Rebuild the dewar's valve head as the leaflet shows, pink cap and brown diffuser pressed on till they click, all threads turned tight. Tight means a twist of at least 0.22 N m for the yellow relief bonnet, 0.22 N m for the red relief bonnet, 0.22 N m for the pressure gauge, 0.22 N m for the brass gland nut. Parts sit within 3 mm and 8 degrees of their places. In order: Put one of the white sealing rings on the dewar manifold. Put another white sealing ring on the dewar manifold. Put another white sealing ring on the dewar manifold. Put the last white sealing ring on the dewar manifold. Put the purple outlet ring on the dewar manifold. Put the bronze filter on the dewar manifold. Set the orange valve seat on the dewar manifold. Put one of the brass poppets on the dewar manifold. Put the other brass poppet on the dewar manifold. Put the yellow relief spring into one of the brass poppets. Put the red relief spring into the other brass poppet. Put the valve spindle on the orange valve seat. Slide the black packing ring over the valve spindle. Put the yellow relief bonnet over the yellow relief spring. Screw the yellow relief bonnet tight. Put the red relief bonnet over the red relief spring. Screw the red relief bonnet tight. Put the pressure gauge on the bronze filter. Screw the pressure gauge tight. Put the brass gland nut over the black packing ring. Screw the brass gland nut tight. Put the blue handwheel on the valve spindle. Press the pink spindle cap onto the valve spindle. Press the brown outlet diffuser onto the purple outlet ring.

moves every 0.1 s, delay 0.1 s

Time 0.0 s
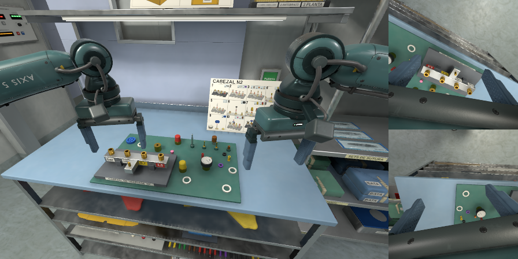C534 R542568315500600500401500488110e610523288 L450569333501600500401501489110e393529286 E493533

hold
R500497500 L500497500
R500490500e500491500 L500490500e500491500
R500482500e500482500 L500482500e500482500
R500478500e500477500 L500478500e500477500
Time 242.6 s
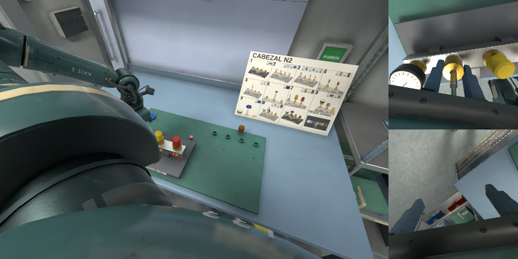C546 R595562245500600500432500574110e613519174 L450616356500600500565500424033e402517318 E547546

L501500500499562500500
L501500500499562500500
L501500500499562500500
L501500500499562500500
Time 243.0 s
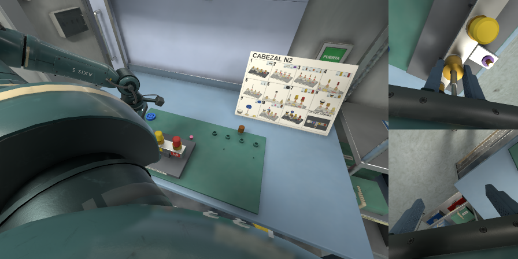C546 R595562245500600500432500574110e613519174 L450616356500600501482501402033e402518318 E547546

L501500500498563500500e498504500
L501500499498562501500
L501500499498562501500
L500500499499562501500
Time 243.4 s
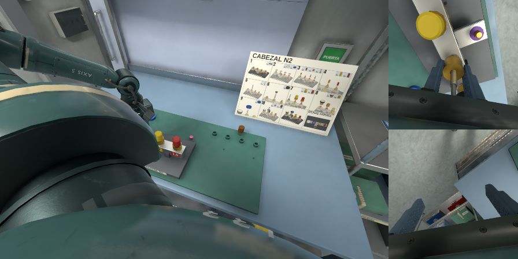C546 R595562245500600500432500574110e613519174 L450616356500600501412501453033e401519318 E547546

L500500499499562501500
L500500499499562501500e500504501
L500500499499554501510
L500500499499513501509
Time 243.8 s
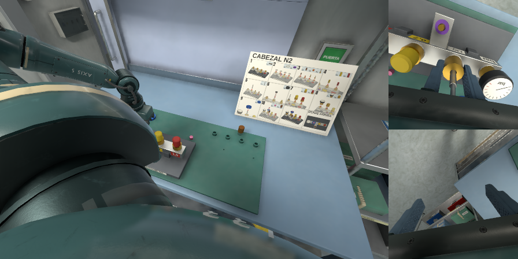C546 R595562245500600500432500574110e613519174 L450616356501600501408500539033e401518318 E547546

L500500500500468501500
L500500501500444501500
L500500500500439500500
L500500500501439500500
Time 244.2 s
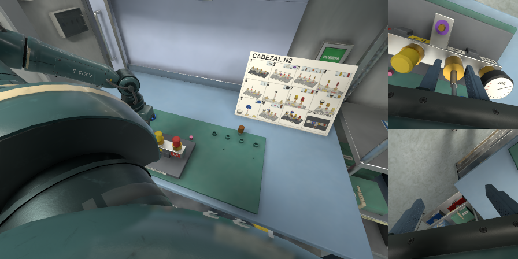C546 R595562245500600500432500574110e613519174 L450616356500600500402500518042e402519318 E547546

L500500500501439500500e499501499
L500500500501439500500
L500500500501438500500
L499500500501439500500
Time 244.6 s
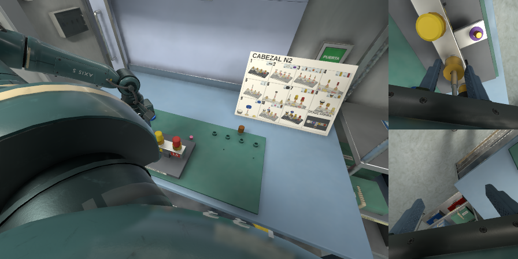C546 R595562245500600500432500574110e613519174 L450616356500600500423500436042e402519318 E547546

L500500500500439500500
L500500500500439500500e498503499
L500500500501439500500
L500500500501440500500
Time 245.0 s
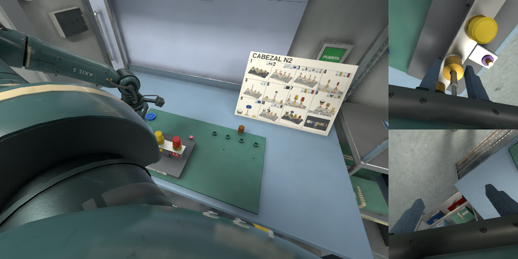C546 R595562245500600500432500574110e613519174 L450616356500600500501500400042e402519318 E547546

L500500500501439500500
L500500500501439500500
L500500500501439500500
L500500500501439500500
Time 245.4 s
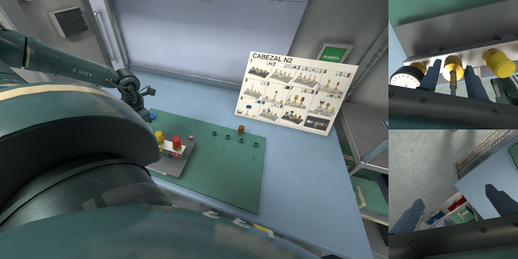C546 R595562245500600500432500574110e613519174 L450616356500600500577500437042e402518318 E547546

L500500500501439500500e500501500
L500500500500439500500
L500500500500439500500
L500500500501439500500
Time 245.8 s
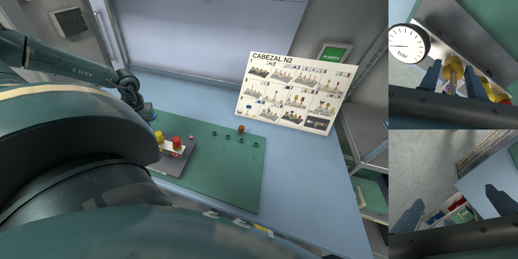C546 R595562245500600500432500574110e613519174 L450616356500600500598500519042e402518318 E547546

L501500500501439500500e500501500
L500500500501439500500
L500500500500439500500
L500500500500439500500
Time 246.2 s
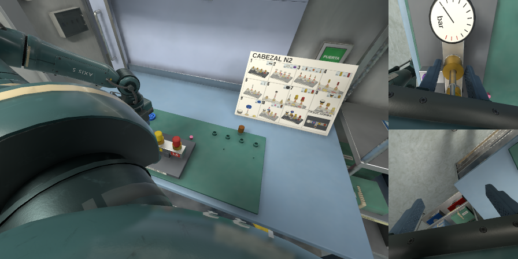C546 R595562245500600500432500574110e613519174 L450616356500600500548500588042e402518318 E547546

L500500500500446500479
L500500500500488500500e498503499
L500500500500534500500
L500500500500557500500
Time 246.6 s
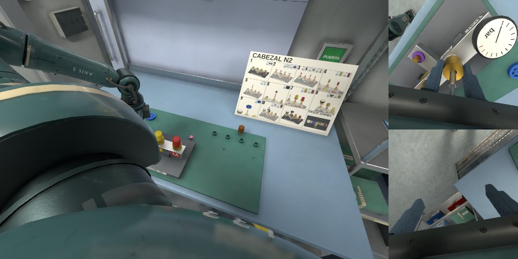C546 R595562245500600500432500574110e613519174 L450616356500600500489500599034e402518318 E547546

L500500500499562500500
L500500500499563500500
L500500500499562500500
L500500500499562500500e499503500
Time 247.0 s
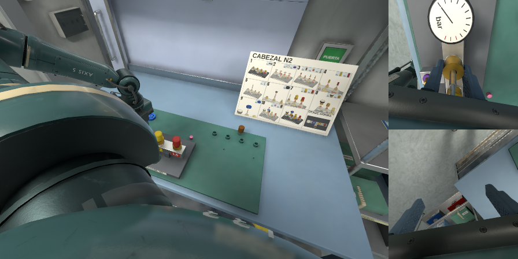C546 R595562245500600500432500574110e613519174 L450616356500600500568500574033e402518318 E547546

L500500500499562501500
L500500500499563501500
L500500500499562501500
L500500500499562501500
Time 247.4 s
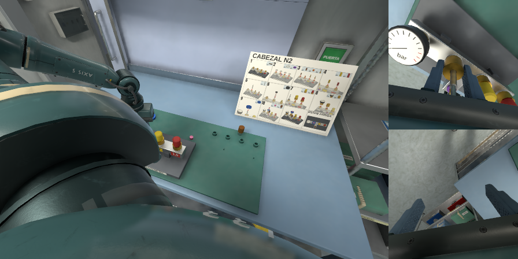C546 R595562245500600500432500574110e613519174 L450616356500600500600500493033e402518318 E547546

L500500500499562500500e500502500
L501500500499562500500
L501500500499562500500
L501500500499562500500
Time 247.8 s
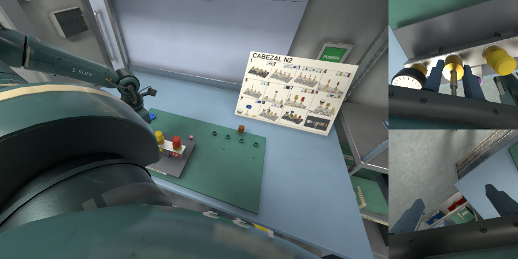C546 R595562245500600500432500574110e613519174 L450616356500600500557500418033e402518318 E547546

L501500500499563500500e499503500
L501500500499562500500
L501500500499562500500
L501500499498562500500
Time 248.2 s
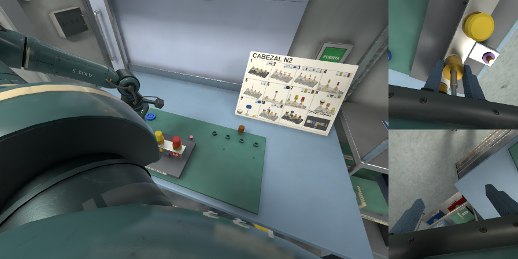C546 R595562245500600500432500574110e613519174 L450616356500600501472501404033e402518318 E547546

L501500499498563500500
L501500499498562501500e498504500
L501500499499558501500
L501500499499538501500
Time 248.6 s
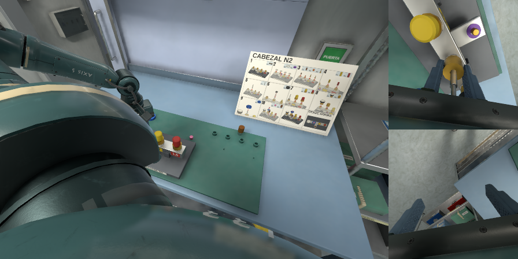C546 R595562245500600500432500574110e613519174 L450616356500600501408501462033e402518318 E547546

hold
hold
hold
L500500500499502500510
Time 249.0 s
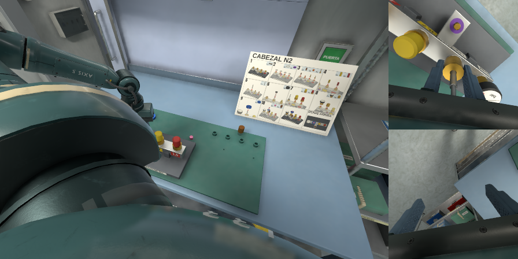C546 R595562245500600500432500574110e613519174 L450616356500600501400500493034e401519318 E547546

L500500500499501500509
L500500500
hold
L500495500
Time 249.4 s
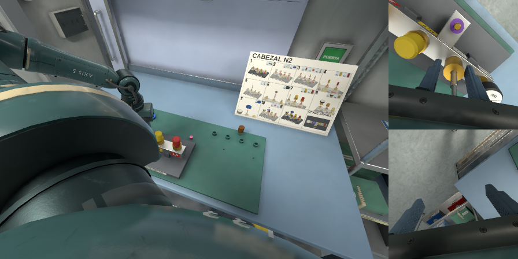C546 R595562245500600500432500574110e613519174 L450616356500600500400500494043e401519318 E547546

L500487500
L500473500
L500460500
L500455503500498500500
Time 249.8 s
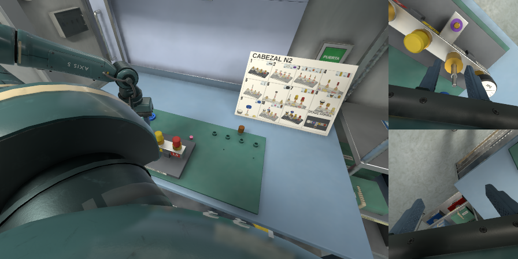C546 R595562245500600500432500574110e613519174 L450608356500600500400500494043e401517316 E547546

L500461506500493500500
L498479516500487500520
L497500529500482500500
L496518540500479500500
